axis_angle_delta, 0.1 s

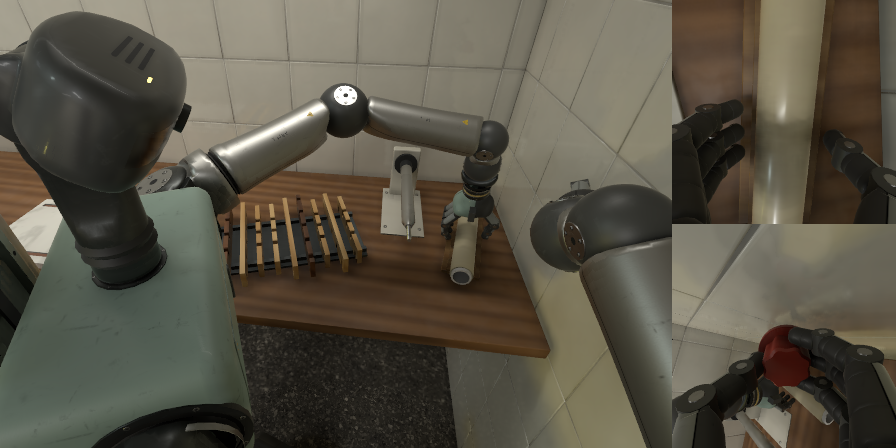R 670 -39 306, 81 41 -42, -6 -66 -75, 32, tips 0 -23 145, 23 13 145, 0 26 147, -23 15 145. L 731 252 49, 21 16 -97, 76 -64 6, 71, tips 0 45 145, 23 -44 147, 0 -43 147, -23 -44 147. Base. Camera 162 -315 630, 27 75 -61, 94 -34 0

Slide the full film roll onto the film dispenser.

right position: 0.0 0.0 0.0; gripper: 1.6; thumb: 0.0 2.3 -0.8; index: 0.0 -0.5 -0.2; middle: 0.0 -2.5 -1.0; ring: 0.0 -0.7 -0.2
left position: 0.2 0.1 -0.7; rotation: 0.00 -1.00 -0.04 0.2; gripper: 7.1; thumb: 0.0 0.0 0.0; index: 0.0 0.0 0.0; middle: 0.0 0.0 0.0; ring: 0.0 0.0 0.0
base: 0.0 0.0 0.0
